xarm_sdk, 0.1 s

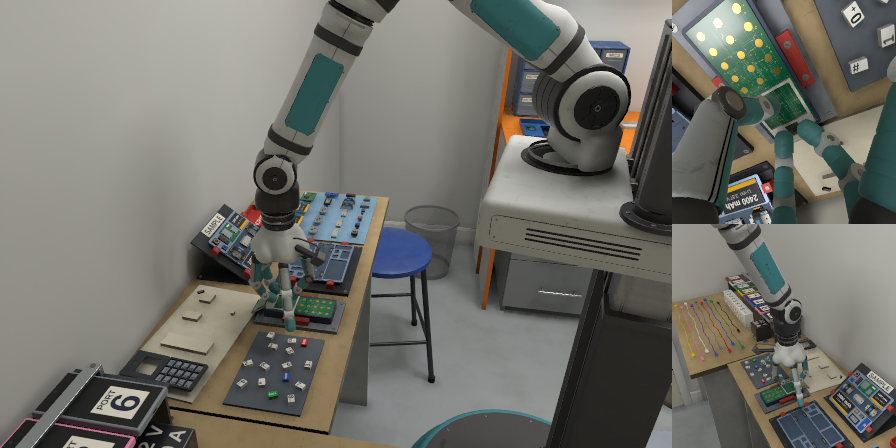R 505 212 50, 1 -1 -100, 96 29 1, 23, tips 0 -19 146, 112 -36 129, 12 17 146, -11 15 147, -113 -37 129. Base. Camera 86 924 637, 35 -81 -47, -92 -40 0
arm.set_servo_cartesian([505.4, 211.6, 49.7, 179.5, 0.5, 107.1])
arm.set_gripper_position(124)
arm.move_thumb(0.0, -19.1, 146.2)
arm.move_index(112.4, -36.5, 129.3)
arm.move_middle(12.0, 16.7, 145.8)
arm.move_ring(-11.1, 15.3, 146.9)
arm.move_little(-113.5, -36.7, 128.6)
base.move(0.0, 0.0, 0.0)

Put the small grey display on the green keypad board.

arm.set_servo_cartesian([519.1, 214.2, 52.7, 179.0, 0.5, 105.6])
arm.set_gripper_position(157)
arm.move_thumb(0.0, -23.6, 146.7)
arm.move_index(112.7, -36.9, 129.1)
arm.move_middle(14.5, 20.2, 146.8)
arm.move_ring(-14.0, 19.3, 146.8)
arm.move_little(-112.4, -36.9, 128.7)
base.move(0.1, 0.1, 0.0)
